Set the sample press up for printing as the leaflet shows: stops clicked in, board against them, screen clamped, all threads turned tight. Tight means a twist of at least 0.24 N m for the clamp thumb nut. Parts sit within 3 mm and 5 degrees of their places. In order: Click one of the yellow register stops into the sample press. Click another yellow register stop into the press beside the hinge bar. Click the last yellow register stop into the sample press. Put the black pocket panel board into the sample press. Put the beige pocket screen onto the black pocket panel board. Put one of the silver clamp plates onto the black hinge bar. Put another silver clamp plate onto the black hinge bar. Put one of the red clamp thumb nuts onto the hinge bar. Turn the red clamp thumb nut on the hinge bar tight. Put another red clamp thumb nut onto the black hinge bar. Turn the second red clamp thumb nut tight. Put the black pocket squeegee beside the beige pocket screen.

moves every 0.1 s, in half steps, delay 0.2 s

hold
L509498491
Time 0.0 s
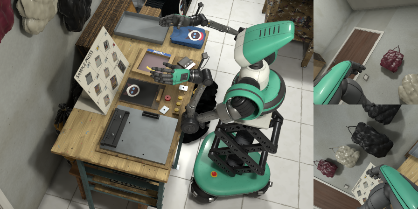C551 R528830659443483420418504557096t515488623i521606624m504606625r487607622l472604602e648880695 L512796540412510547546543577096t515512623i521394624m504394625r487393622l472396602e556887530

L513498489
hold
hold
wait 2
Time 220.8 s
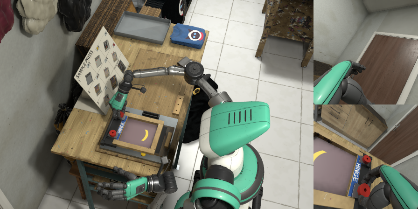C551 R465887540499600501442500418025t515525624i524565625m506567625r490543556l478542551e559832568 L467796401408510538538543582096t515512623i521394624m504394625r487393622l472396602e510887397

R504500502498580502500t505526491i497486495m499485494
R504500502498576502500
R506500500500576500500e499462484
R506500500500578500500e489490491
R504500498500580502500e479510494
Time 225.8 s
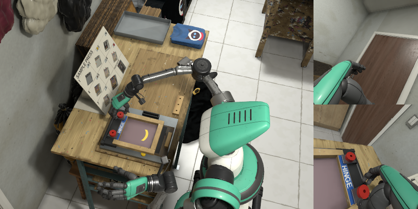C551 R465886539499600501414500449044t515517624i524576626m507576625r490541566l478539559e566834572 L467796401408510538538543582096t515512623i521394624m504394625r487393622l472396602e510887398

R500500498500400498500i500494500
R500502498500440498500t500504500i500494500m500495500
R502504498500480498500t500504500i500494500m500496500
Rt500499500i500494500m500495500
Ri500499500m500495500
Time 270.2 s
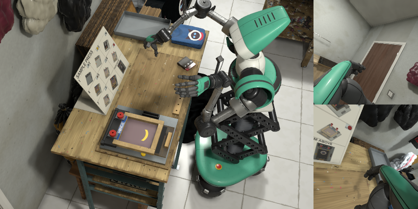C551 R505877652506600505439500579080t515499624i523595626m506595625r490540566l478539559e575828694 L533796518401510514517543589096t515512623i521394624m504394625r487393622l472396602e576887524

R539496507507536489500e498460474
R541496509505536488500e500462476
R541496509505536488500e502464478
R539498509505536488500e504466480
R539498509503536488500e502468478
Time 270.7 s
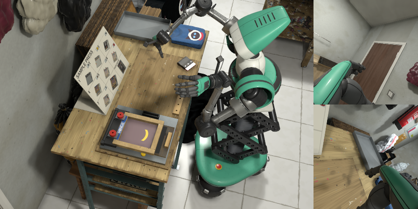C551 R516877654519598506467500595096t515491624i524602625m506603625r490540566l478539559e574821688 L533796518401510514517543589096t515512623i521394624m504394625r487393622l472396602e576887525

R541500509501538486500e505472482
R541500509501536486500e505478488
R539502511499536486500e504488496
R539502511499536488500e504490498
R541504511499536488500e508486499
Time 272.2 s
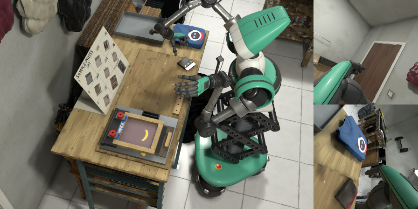C551 R549879660541585467562501579096t515491624i524602625m506603625r490540566l478539559e582810692 L533796518401510514517543589096t515512623i521394624m504394625r487393622l472396602e576887524

R516540505496514496500e503520518
R508530501e498512506
R502510500e500502502
hold
hold
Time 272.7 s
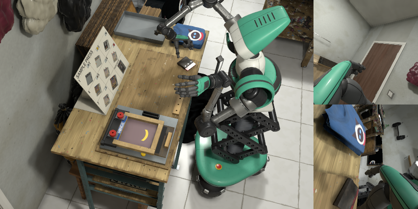C551 R554886661539582458574500568096t515491624i524602625m506603625r490540566l478539559e586816700 L533796518401510514517543589096t515512623i521394624m504394625r487393622l472396602e576887524

hold
hold
R493520493500496498500
R489538485500490498500
R487542485500490500500
R491536491500494500500
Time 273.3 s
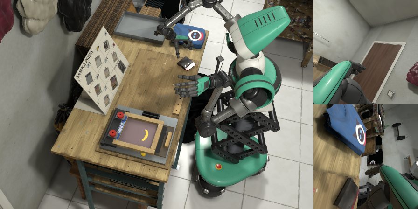C551 R554888661539582458573500569096t515491624i524602625m506603625r490540566l478539559e584816699 L533796518401510514517543589096t515512623i521394624m504394625r487393622l472396602e576887525

R496532496
R500528498500498502500
R502524500
R502522500500500500500t500504500i500499500m500498500
R500516500t500506500i500497500m500495500
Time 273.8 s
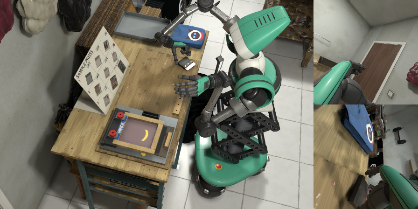C551 R552898658542582460569500572096t515491624i524602625m506603625r490540566l478539559e579820696 L533796518401510514517543589096t515512623i521394624m504394625r487393622l472396602e576887524

Rt500506500i500497500
Rt500505500i500496500m500495500
Rt500506500i500496500m500495500
Rt500506500i500496500m500495500
R500500500t500506500i500496500m500495500
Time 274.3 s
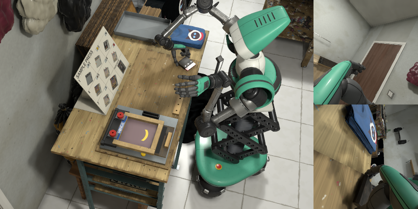C551 R552901658542582460569500572085t515498624i523598626m506598625r490540566l478539559e578822695 L533796518401510514517543589096t515512623i521394624m504394625r487393622l472396602e576887524

Rt500501500i500496500m499500500
Rt500507500i500498500m500497500
Rt501522500i500492501m500490500r500500497l501500498
Rt502536496i499485501m500483498
Rt502539495i499482501m500481498r500500497l501500497
Rt502538494i499481500m500480497r500500497
Rr500500497l501500498
Rr500500497l500500498
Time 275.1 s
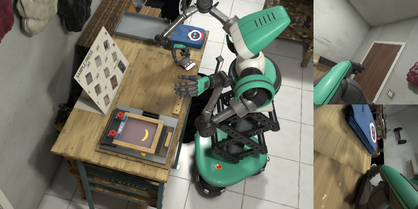C551 R552901658542582460569500572074t515505625i523594626m507594625r490540563l479539556e578822695 L533796518401510514517543589096t515512623i521394624m504394625r487393622l472396602e576887524

Rm499480498r500500497l500500498
hold
Rt503538494r500501497l500501498
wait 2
R502482500r499501499l500501499
R500466498500498502500
R493458483504490506500
R485458463509482511500r500501499l500501499e491466465
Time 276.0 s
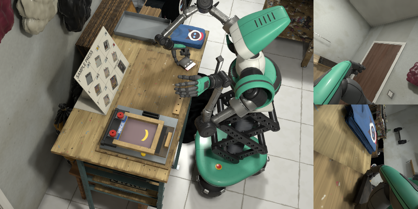C551 R552900658542582460569500572074t516505625i523594625m506594625r490541557l479540552e579822696 L533796518401510514517543589096t515512623i521394624m504394625r487393622l472396602e576887525

R480466449511474515500e486464453
R477474444511472517500e482470445
R477478440512470519500
R479480441510470519500
R477478442510468521500
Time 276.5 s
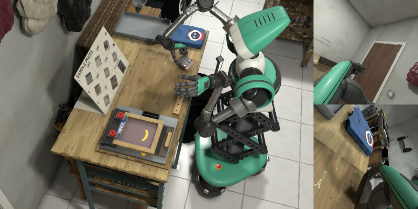C551 R548891649538589474555501583074t516505625i523593625m506594625r490542556l478542551e577814687 L533796518401510514516543589096t515512623i521394624m504394625r487393622l472396602e576887524

R477478442510470521500
R479480441508470521500
R479482441506470522500
R479482443504470522500t501538494m500480498r500501500e502476452
R479480443502470524500
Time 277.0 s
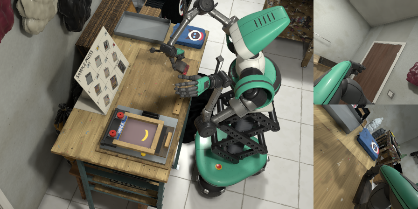C551 R542886634526596491530501596074t516505625i523593625m506594625r490542556l478542551e574808672 L533796518401510514516543589096t515512623i521394624m504394625r487393622l472396602e576887524

R479480443502468524500
R479482443502468522500
R480482445500470522500
R480484445498470524500
R482484445496470524500
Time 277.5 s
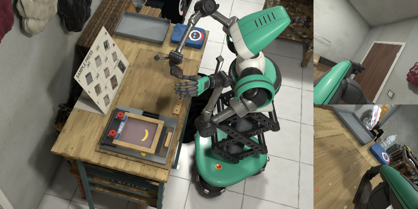C551 R535882619506600499501501600074t515505625i524593625m506594625r490543556l478542551e574803660 L533796518401510514516543589096t515512623i521394624m504394625r487393622l472396602e576887524

R482482445496470522500e512484475
R480484447494470523500e512484479
R480486447494468523500e509488485
R480486447492468521500e498502498
R480486447490470521500e492510505
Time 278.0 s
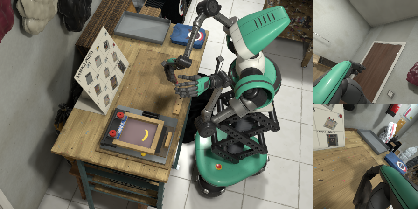C551 R529878605486599495473501596074t515505625i524593625m506594625r490543556l478542551e577799653 L533796518401510514517543589096t515512623i521394624m504394625r487393622l472396602e576887524

R480488449490470521500
R478486450490468521500
R480488447487468519500e489514511
R480488447485470517500e483522517
R478490450483470517500e485522517
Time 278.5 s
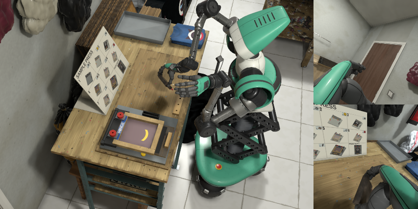C551 R523874590471594480447501585074t515505625i524593625m506594625r490543556l478542551e576800653 L533796518401510514517543589096t515512623i521394624m504394625r487393622l472396602e576887524

R478490450483468517500e482528522
R478490450483468517500e478536524
R476490450481470516500e478540524
R476492450481470514500e476548524
R476490450479470514500e476554526
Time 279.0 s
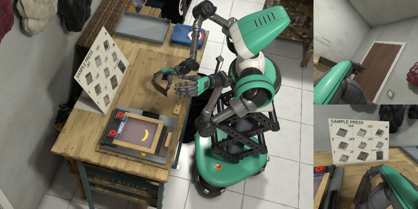C551 R516871575465584459425501566074t515505625i524593625m506594625r490543556l478542551e572807657 L533796518401510514517543589096t515512623i521394624m504394625r487393622l472396602e576887524

R476492450479470512500e481544520
R474494452479468510500
R474494450479468510500
R476506454479470510500e485552509
R481522465483478507500e483562509
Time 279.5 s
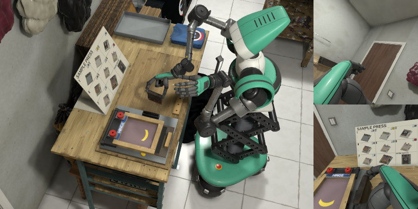C551 R510868561471571436409501542074t515505625i524593625m506594625r490543556l478542551e566818662 L533796518401510514517543589096t515512623i521394624m504394625r487393622l472396602e576887524

R488534481488488505500e486554505
R495526492t503538494e492534501
R500510498498498500500e498510502
Re500500500
hold
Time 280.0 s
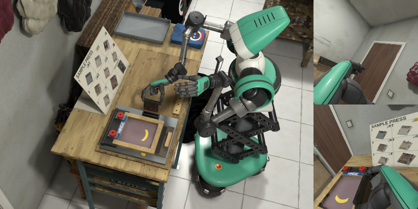C551 R506872552479561423404500526074t515505625i524593625m506594625r490543556l478542551e563830663 L533796518401510514517543589096t515512623i521394624m504394625r487393622l472396602e576887524

hold
hold
R498500502
hold
hold
hold
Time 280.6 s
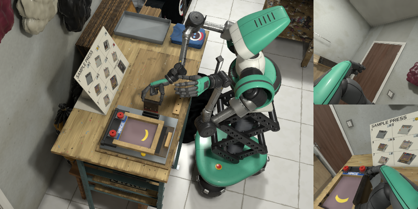C551 R506873552480561423403500526074t515505625i524593625m506594625r490543556l478542551e563830663 L533796518401510514517543589096t515512623i521394624m504394625r487393622l472396602e576887524

R502514500496502498500
R502526498492502499500
R502528498
R500520500
R502518500
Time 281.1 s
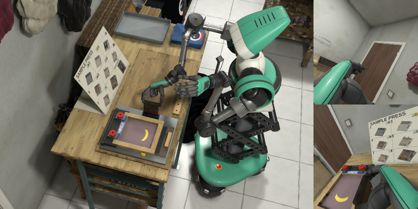C551 R506876552479558421404502527074t515505625i524593625m506594625r490543556l478542551e562833663 L533796518401510514517543589096t515512623i521394624m504394625r487393622l472396602e576887524

R502518500t504538494i498481501
R502518500
R500518500
R500512500
hold
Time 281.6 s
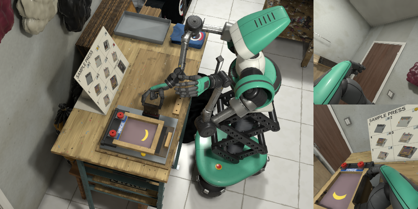C551 R506882552479558421404502527074t516505625i523594626m506593625r490543556l478542551e562837663 L533796518401510514517543589096t515512623i521394624m504394625r487393622l472396602e576887524

hold
R500502500500500502500
hold
R500502500500500502500
R500502500t500529497i499485501m500485499
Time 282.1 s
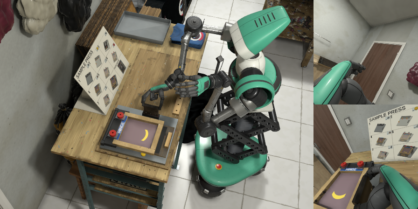C551 R506883552479558421404501527074t517505625i523593626m506593625r490543556l478542551e562839663 L533796518401510514517543589096t515512623i521394624m504394625r487393622l472396602e576887524

Rt500510500i500495500m500495500
Rt500499500i500501500m500501500
Rt500499500m500501500
Rt500499500i500502500m500502500
Rt500499500i500502500m500502500
Rt499494500i500503501m500506500r500499501l500499501
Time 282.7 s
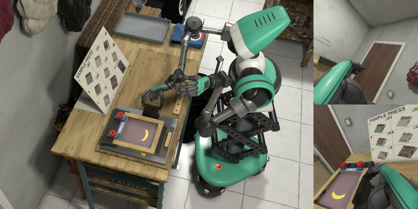C551 R506883552478558421404500527078t517502624i523595626m506594625r490543556l478542551e562839663 L533796518401510514517543589096t515512623i521394624m504394625r487393622l472396602e576887524

Rt499488499i500509499m500510500r500500503l500500503
Rt499489499r500499504l500499504
Rt499494499i500505498m500503500r500497505l501497504
Rt499499500r500498506l501498505
Ri501500500r500499505
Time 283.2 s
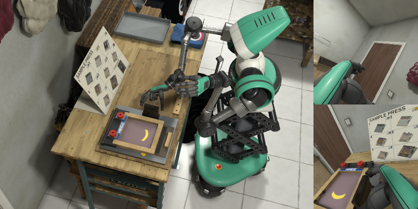C551 R506883552478558421404500527096t516489623i523604625m506605625r490542560l478541554e562839663 L533796518401510514517543589096t515512623i521394624m504394625r487393622l472396602e576887524

hold
Rr500500502l500500502
R502496502
R505484514
R508470527
R509460535
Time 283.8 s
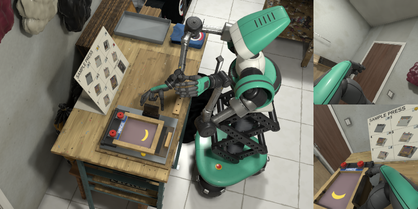C551 R506883552478558421404500527096t515489623i524603625m506604625r490540566l478539560e562839663 L533796518401510514517543589096t515512623i521394624m504394625r487393622l472396602e576887524

R515456531502500500500
R530448518506500498500
R546442502508500495500
R557436491512500495500e512442495
R567436485514500495500e511438485
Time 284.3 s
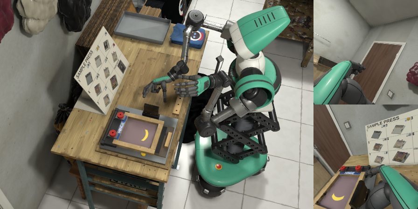C551 R510872559478559422404500527096t515489623i524603625m506604625r490540566l478539560e564833671 L533796518401510514517543589096t515512623i521394624m504394625r487393622l472396602e576887524

R573438482516500495500e514440479
R575444482514500495500e514446477
R567460485514500495500e512458477
R551466488512500495500e510466479
R530484494e505484488
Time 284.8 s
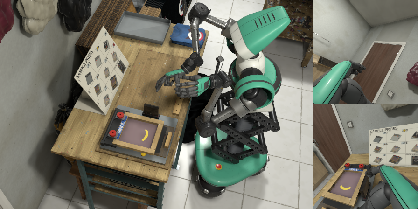C551 R528857556481568430404502527096t515489623i524603625m506604625r490540566l478539560e567818668 L533796518401510514517543589096t515512623i521394624m504394625r487393622l472396602e576887524

R510492497502498500500e504490500
Re500500502
hold
hold
hold
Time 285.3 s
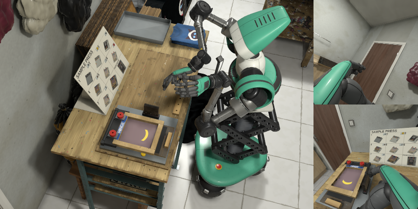C551 R535853555483572433404502527096t515489623i524603625m506604625r490540566l478539560e569813665 L533796518401510514517543589096t515512623i521394624m504394625r487393622l472396602e576887524

hold
R502498500
R502498498
hold
hold
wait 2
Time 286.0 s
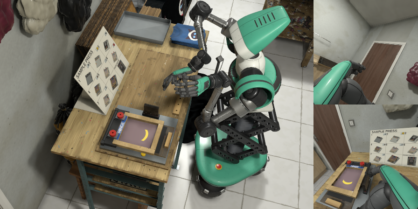C551 R535853555483572433404502527096t515489623i524603625m506604625r490540566l478539560e569814665 L533796518401510514517543589096t515512623i521394624m504394625r487393622l472396602e576887524

hold
hold
hold
hold
hold
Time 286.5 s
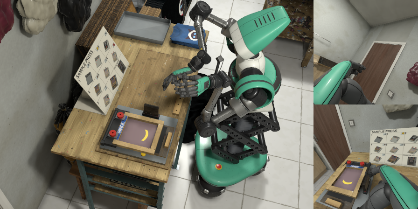C551 R535853555483572433404502527096t515489623i524603625m506604625r490540566l478539560e569814665 L533796518401510514517543589096t515512623i521394624m504394625r487393622l472396602e576887524

hold
hold
hold
hold
hold
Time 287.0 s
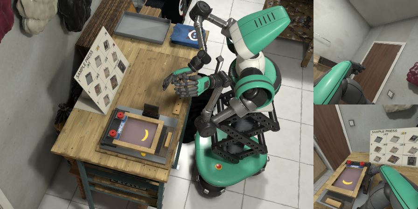C551 R535853555483572433404502527096t515489623i524603625m506604625r490540566l478539560e569814665 L533796518401510514517543589096t515512623i521394624m504394625r487393622l472396602e576887524

done
